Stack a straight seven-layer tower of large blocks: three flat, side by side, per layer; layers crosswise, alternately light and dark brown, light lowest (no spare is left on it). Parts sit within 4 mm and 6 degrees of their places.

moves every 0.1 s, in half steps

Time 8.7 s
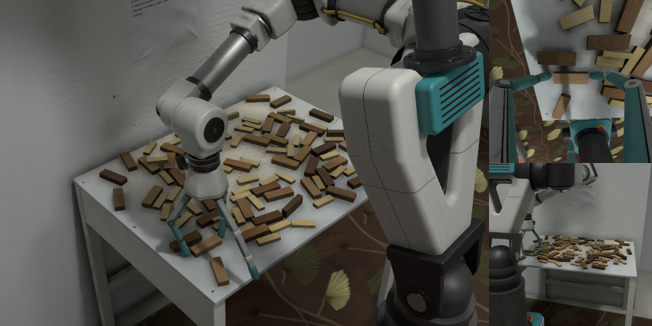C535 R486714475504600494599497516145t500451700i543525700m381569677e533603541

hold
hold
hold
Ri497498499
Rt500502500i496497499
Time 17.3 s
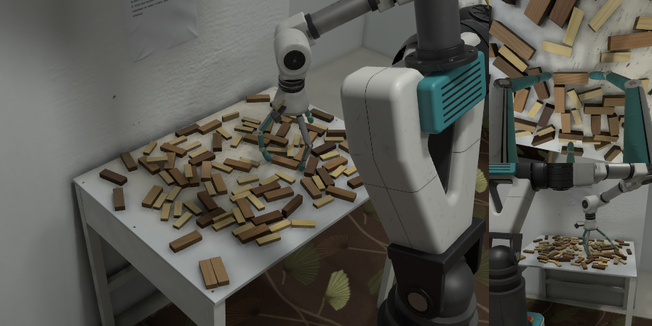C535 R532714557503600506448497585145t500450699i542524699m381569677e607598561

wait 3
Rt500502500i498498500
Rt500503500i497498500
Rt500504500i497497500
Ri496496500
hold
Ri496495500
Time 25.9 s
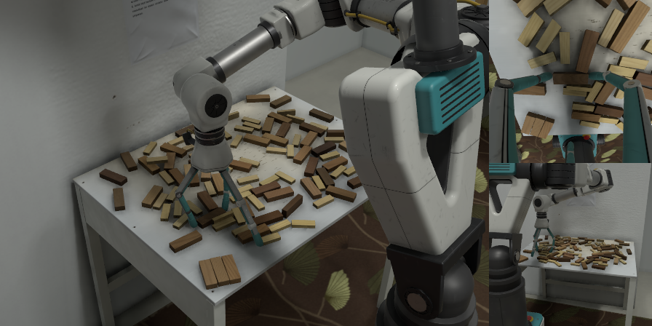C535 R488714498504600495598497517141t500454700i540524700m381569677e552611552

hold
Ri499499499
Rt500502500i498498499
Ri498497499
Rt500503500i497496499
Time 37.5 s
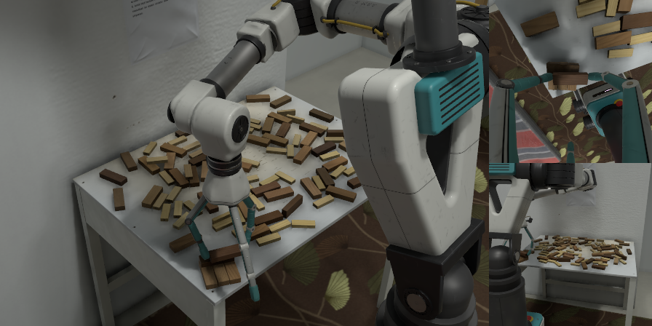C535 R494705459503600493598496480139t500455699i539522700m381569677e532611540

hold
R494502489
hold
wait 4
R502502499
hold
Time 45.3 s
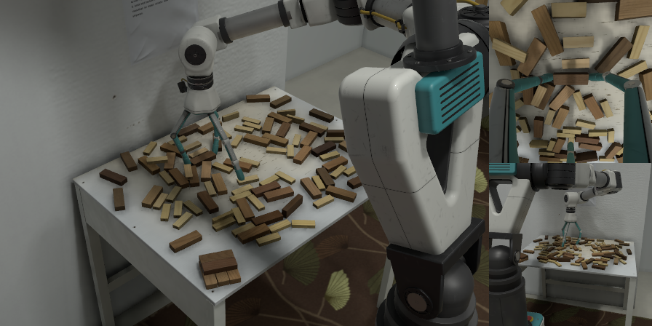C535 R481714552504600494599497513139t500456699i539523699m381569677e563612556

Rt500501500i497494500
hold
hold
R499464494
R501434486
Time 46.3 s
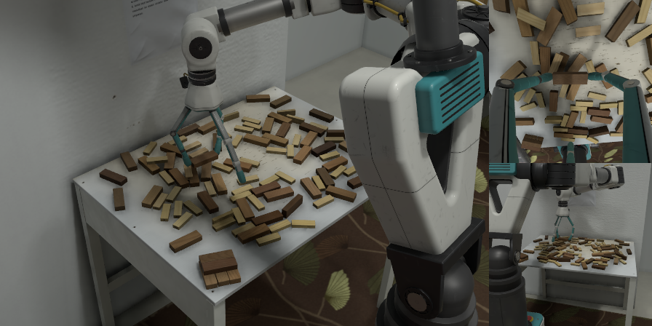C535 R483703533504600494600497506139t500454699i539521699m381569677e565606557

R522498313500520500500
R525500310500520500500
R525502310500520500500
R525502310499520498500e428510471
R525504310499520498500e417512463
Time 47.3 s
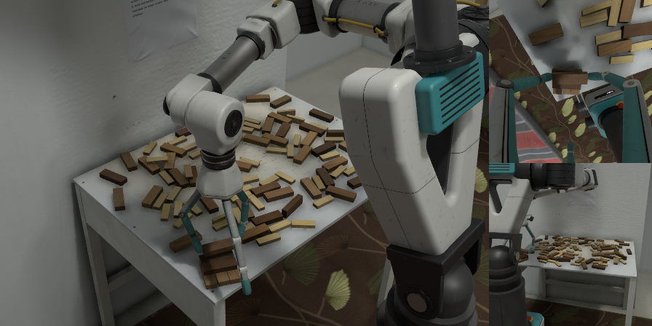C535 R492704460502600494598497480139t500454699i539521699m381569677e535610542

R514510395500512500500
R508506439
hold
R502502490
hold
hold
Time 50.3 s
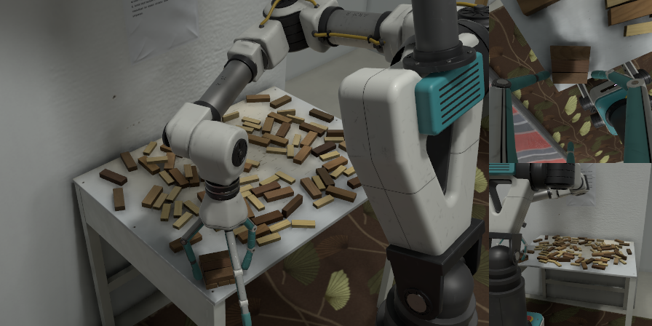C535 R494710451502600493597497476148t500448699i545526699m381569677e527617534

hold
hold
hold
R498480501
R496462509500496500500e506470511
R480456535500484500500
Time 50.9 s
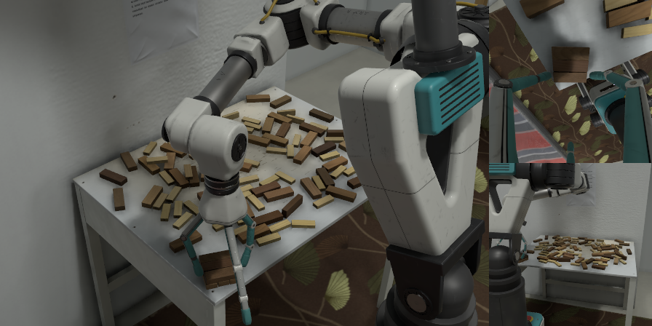C535 R493707452502600493597497477145t500450699i543524699m381569677e527615535

R463466566500472500500
R440482607500454500500
R423494639500442500500
R411498659500434500500
R405500669500430500500
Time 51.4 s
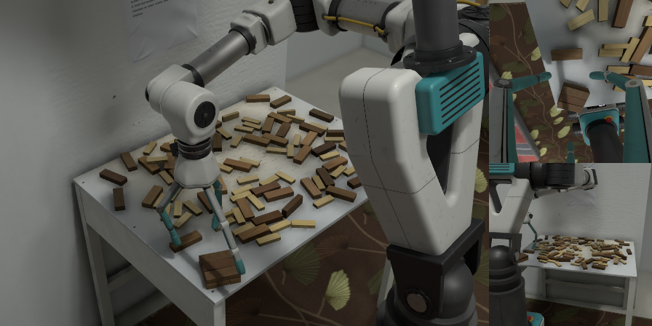C535 R480704475504600494599496510145t500450699i543524699m381569677e535609542

R402502673500428500500
R402504673501428502500
R405506669501428502500
R411508659501432502500
R428510632503444501500
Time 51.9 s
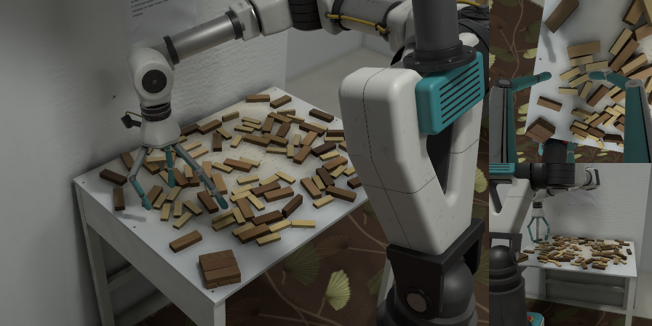C535 R461705508507600496584496554145t500450699i543524699m381569677e537610543

R446508595503460501500
R468506554503476501500
hold
R495502507
R500502500501498502500
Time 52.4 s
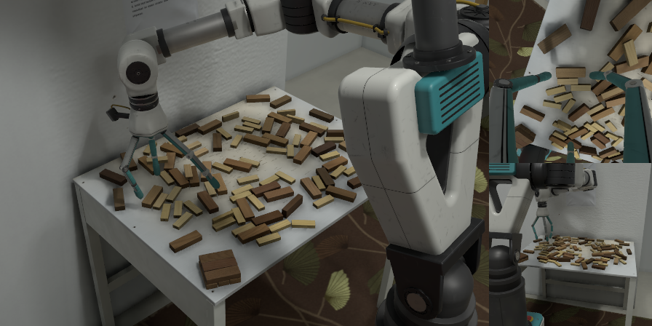C535 R456706518507600498575496565145t500450699i543524699m381569677e535611541

hold
hold
hold
R499510498
R499522498
R499536498
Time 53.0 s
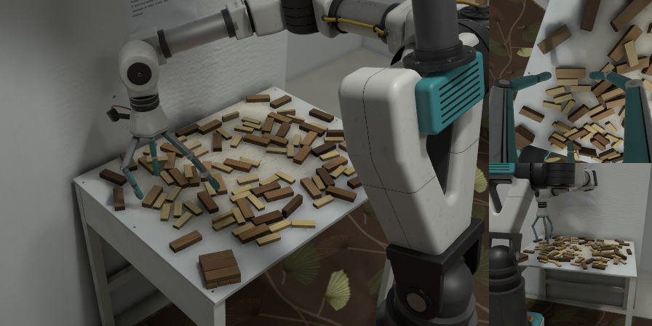C535 R456707518507600498575497566145t500450699i543524699m381569677e535611541

R499544498
R499540498e493518490
R499532498
hold
hold
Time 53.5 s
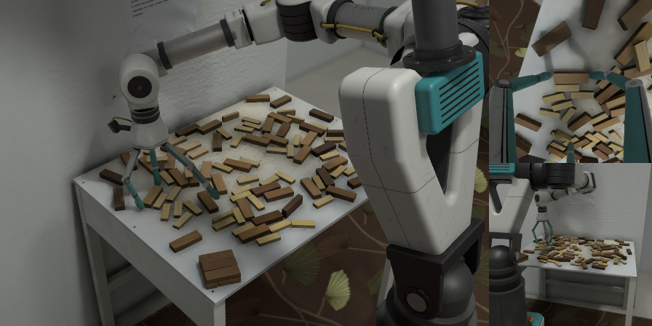C535 R456713518507600498575496566145t500450699i543524699m381569677e534614540

R502504499
hold
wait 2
Rt500505500i496498500
hold
hold
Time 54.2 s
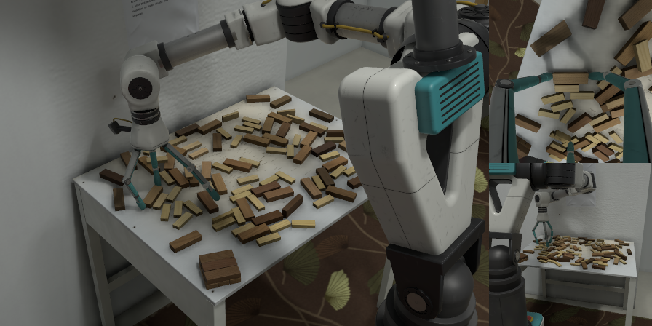C535 R456714518507600498575497566140t500454699i540523699m381569677e534614540

hold
Rt500502500i498498501
Ri497497501
Rt500503500i496497501
Ri495496500
Rt500503500i495496499
Ri496495498
hold
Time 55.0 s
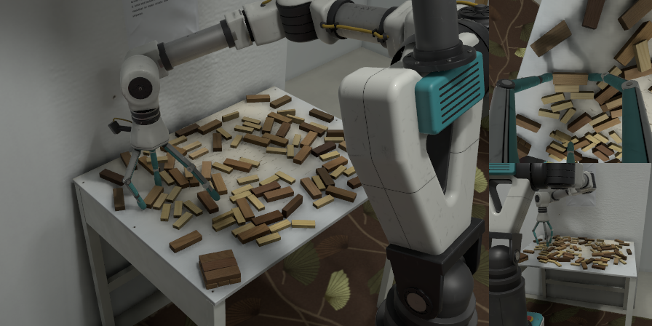C535 R456714518507600498575497566138t500455700i538523700m381569677e534614540

Rt500504500i498495498
hold
hold
R510464481500494500500
R522432461500488500500
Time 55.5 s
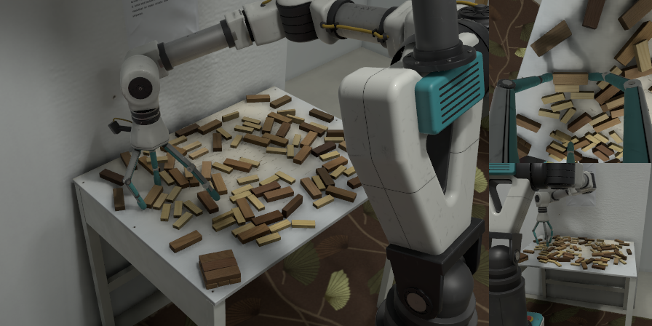C535 R456713518507600498575496566139t500455700i539522698m381569677e534614540

R544422422500476500500
R566438385500464500500
R583468358500456500500
R589486345500452500500
R595496338499450498500
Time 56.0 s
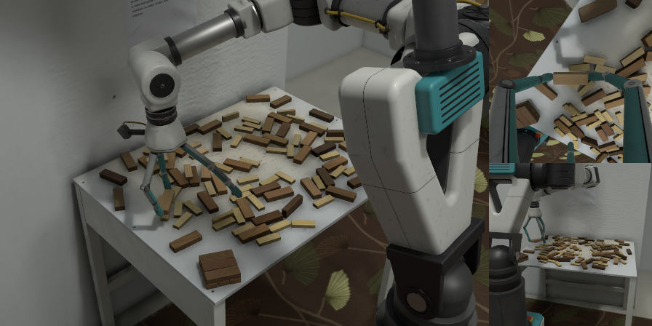C535 R468702497506600499558497581139t500455700i539522698m381569677e536607543

R595500338501448497500e467494477
R593500339501450497500e457496466
R587500349499452498500e451498460
R572500375499462498500
R554502410499472498500
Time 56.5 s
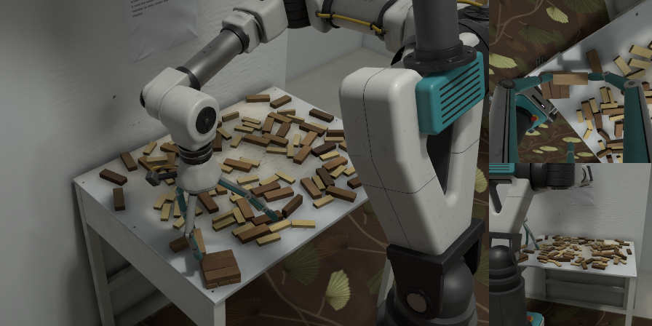C535 R486702467506600502528496596139t500455700i539522698m381569677e528606537

R531502447499484498500
hold
hold
hold
hold
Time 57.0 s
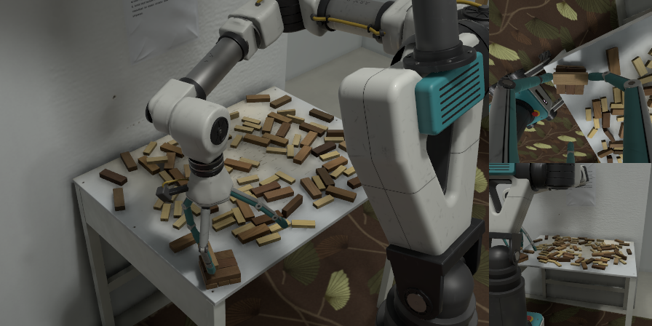C535 R490702461507600502521496598139t500455700i539522698m381569677e526606534

hold
R499508498
R499516498500502500500
R499526498
R499528498
R501526497
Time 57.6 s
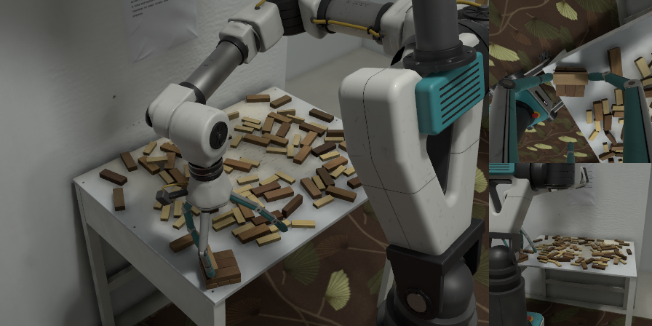C535 R489705461507600502522497597139t500455700i539522698m381569677e526608534

R501520497
hold
hold
hold
hold
Rt500492500i507504500
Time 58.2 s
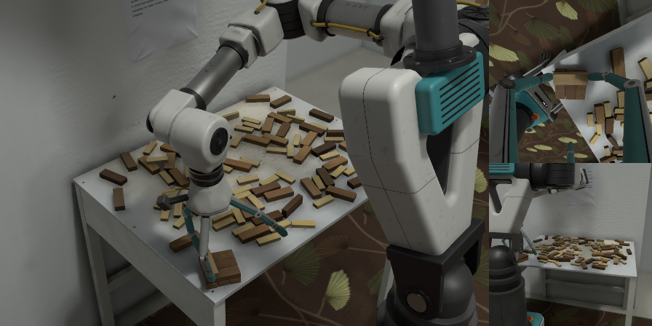C535 R489707461507600502522497597139t500455700i539522698m381569677e526609534

Rt500488500i510506500
Rt500487500i511507500
Rt500499500i501501501
Rt500506500i495497501
Rt500507500
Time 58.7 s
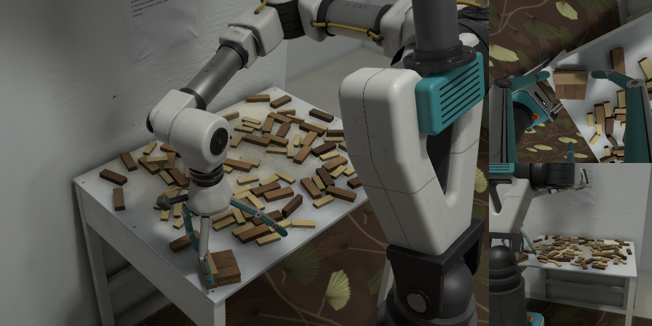C535 R489707461507600502522497597148t500448700i545526699m381569677e526610534

Rt500504500i496498500
hold
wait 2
R499486498
R500474500
R504470503
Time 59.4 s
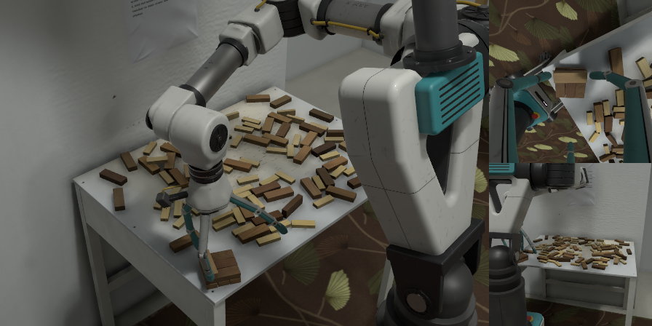C535 R489705461507600502522497597145t500450700i543525699m381569677e526609534

R510476510
R531488536500496500500
R557494567500492500500
R584500602500488500500
R607500627500486500500e641472597
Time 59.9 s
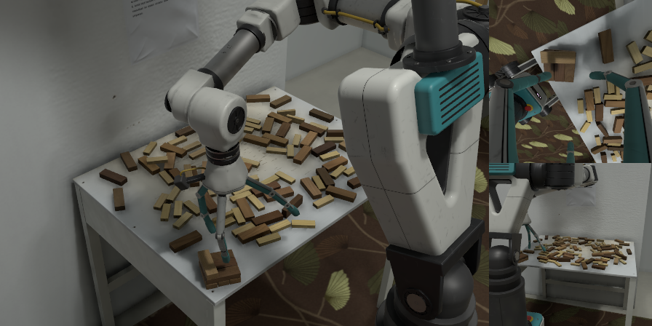C535 R498702472506600502518497598145t500450700i543525699m381569677e535605542

R619502641500486500500e667468596
R624500647502484499500
R624500647502484499500
R625500648502484499500
R624502647502484499500e720476538
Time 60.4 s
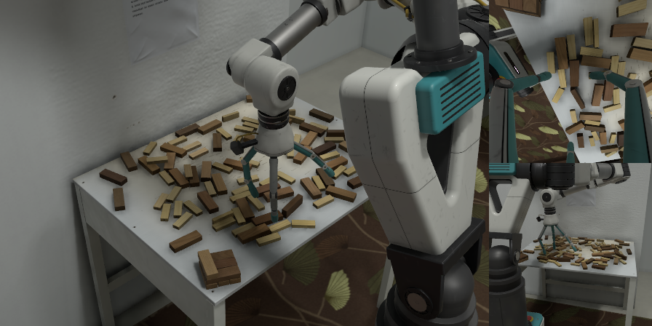C535 R522702502506600503508497600145t500450700i543525699m381569677e571599559

R622502648502484499500e725478518
R624502647501484497500e725482497
R623504649501484497500e721492477
R625506648501484497500e716500459
R623508649502482499500e699508443
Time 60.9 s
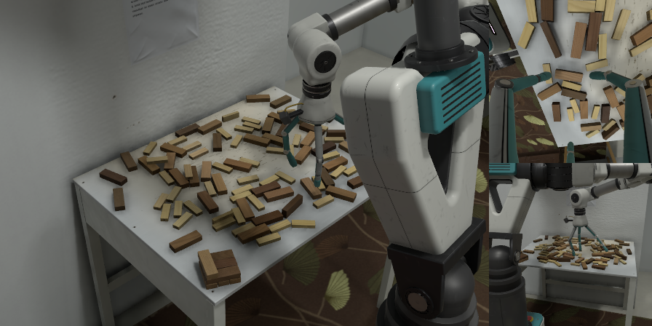C535 R546703532506600503497497600145t500450700i543525699m381569677e615596559

R624510647502482499500e681514432
R624512647502482499500
R621510644502484499500
R614510636502484499500
R594508611502488499500
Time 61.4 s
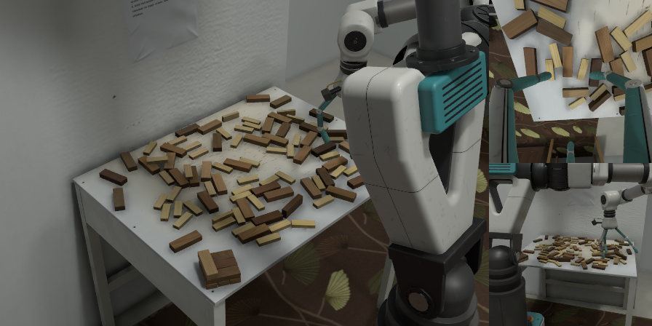C535 R569705561505600504485497599145t500450700i543525699m381569677e646600546

R570506580502490499500
R541504546
hold
R506500506
hold
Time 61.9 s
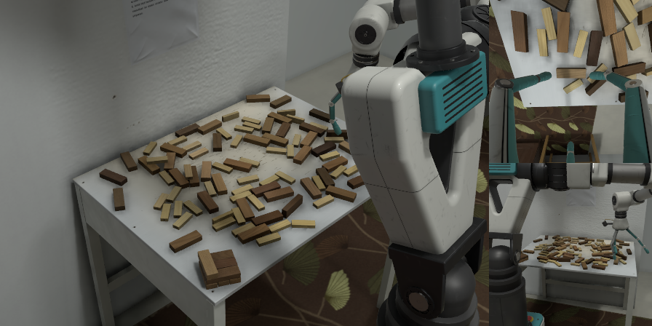C535 R576706569505600504482497598145t500450700i543525699m381569677e653601541

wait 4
R498498496
hold
hold
hold
R499500498
hold
hold
R499510498
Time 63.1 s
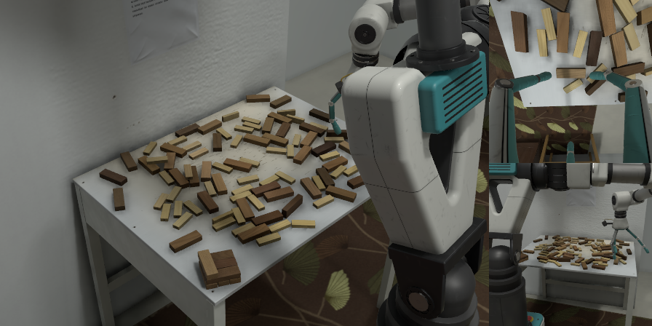C535 R576705569505600505482496598145t500450700i543525699m381569677e652601541

R500522500
R500536500
R500544500
R499542498
R501532497
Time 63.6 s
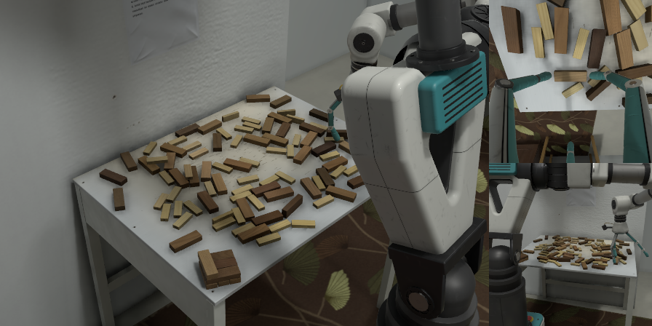C535 R576711570505600504482497598145t500450700i543525699m381569677e650601543

R501520497
hold
hold
hold
hold
Rt500505500i496498500
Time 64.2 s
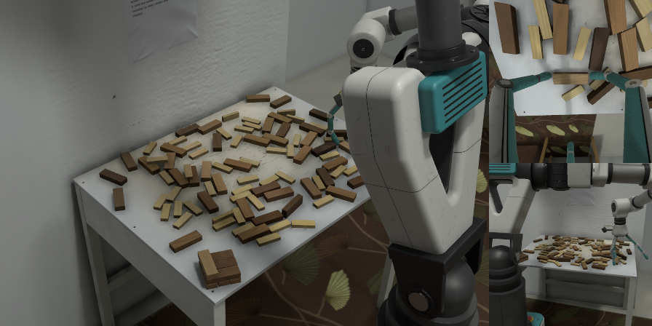C535 R576714570505600504482496598145t500451700i543525699m381569677e649602544

hold
hold
hold
Rt500502499i498498500
Ri497497501
Rt500502499i496496501
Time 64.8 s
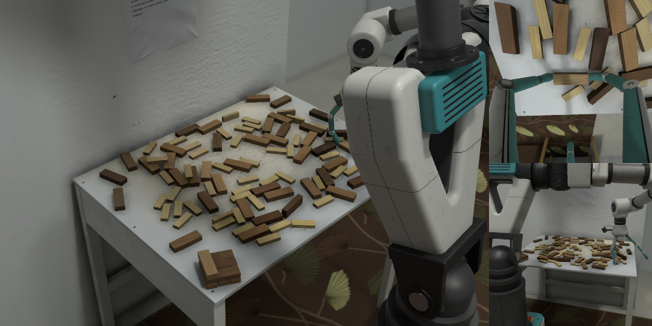C535 R576714570505600505482496598139t500455699i539523700m381569677e649602544

Ri496495500
Ri496495499
Rt500503500i496495498
Rt500503501
Rt500504501i497495498
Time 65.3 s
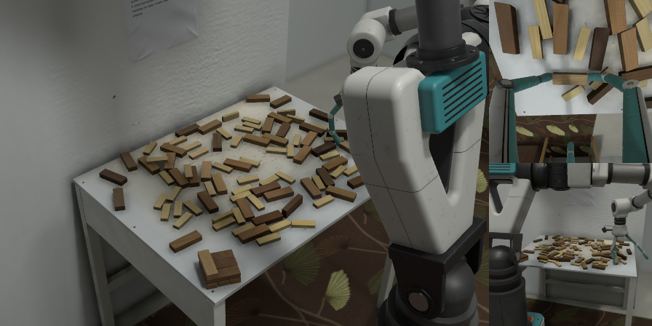C535 R576714570505600505482496598139t500454700i538522699m381569677e649602544

hold
hold
R497464495
R492430489
R475420466500504500500
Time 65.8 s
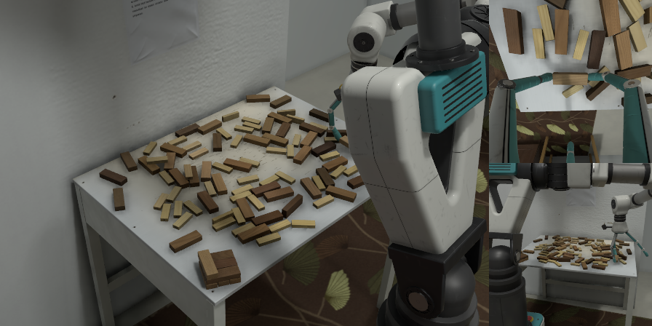C535 R575708569505600505482496598139t500455700i538522698m381569677e651601543

R454438436500506500500
R426466401499510498500
R405484374499514498500
R391494356500516500500e390488566
R387500349500516500500e368486571
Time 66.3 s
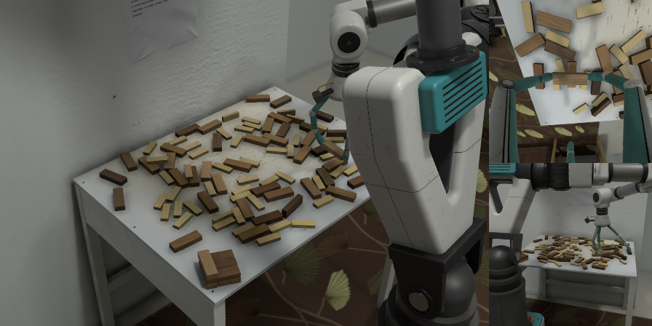C535 R560702548506600504490496599139t500455700i538522698m381569677e642600549

R386500348500516500500e347488571
R385500346500516500500e324494565
R387502345498516501500e310502552
R385500346498516501500e298508538
R385500346498516501500e290516520
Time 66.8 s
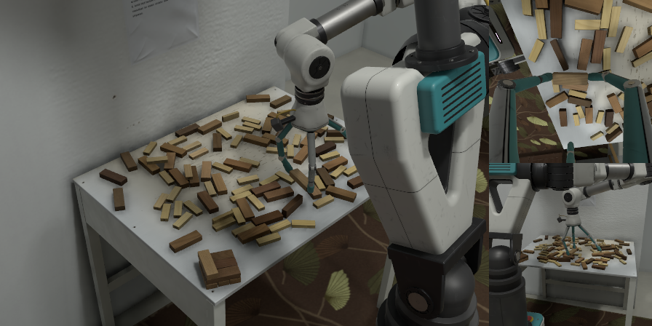C535 R537702519506600504501496600139t500455700i538522698m381569677e606598561

R385500346498516501500e287522501
R385500344498518501500e287528480
R385502344498518501500e293530461
R385502344499516503500
R385502346499516503500
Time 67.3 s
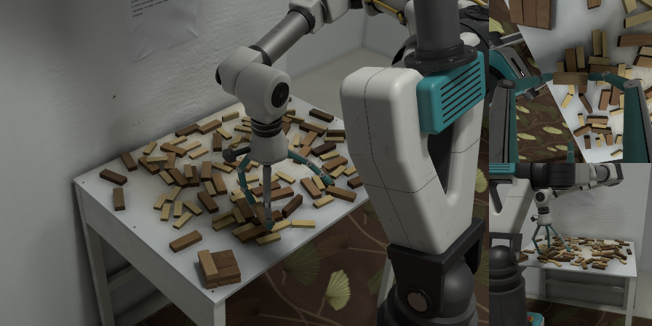C535 R515702489507600503512496599139t500455700i538522698m381569677e562603557

R389500348499516503500
R394500357500516500500
R414500383500512500500e380522421
R438500413e418512440
R464500449499504503500
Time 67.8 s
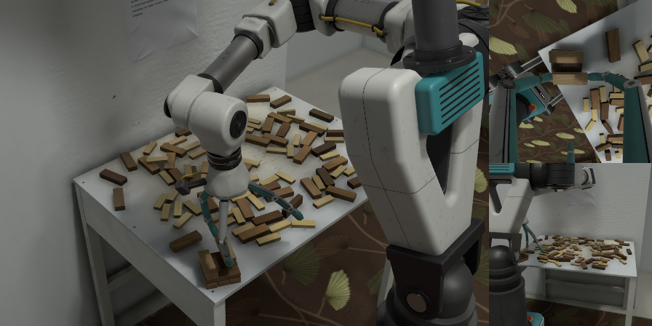C535 R497702465508600503520496598139t500455700i538522698m381569677e532609540

hold
hold
hold
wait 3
R502502499
R502504499
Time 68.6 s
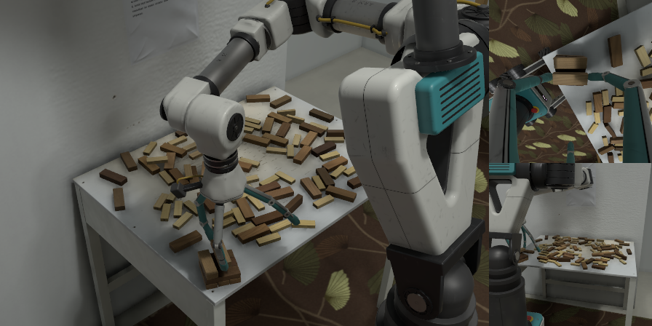C535 R496702463506600502521497598139t500455700i538522698m381569677e530609538

hold
hold
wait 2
R499508498
R499516498500502500500
R499524498
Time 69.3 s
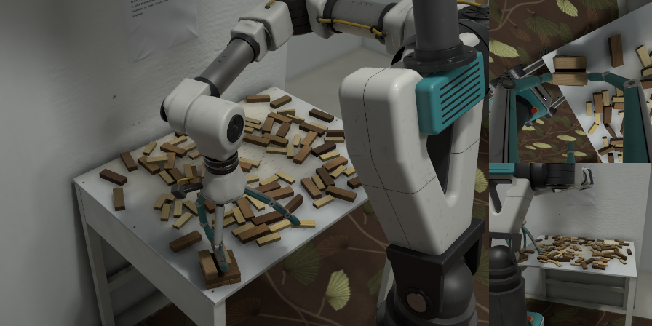C535 R496703463507600502521497598139t500455700i538522698m381569677e530610538

R498528496
R496526497
R495520496
hold
hold
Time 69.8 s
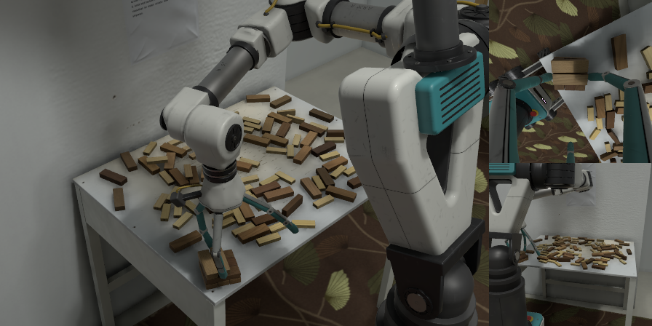C535 R495707463507600502522497597139t500455700i538522698m381569677e530612537

hold
hold
Rt500492500i507504500
Rt500488500i510506500
Rt500487500i511507500
Rt500500499i501501501
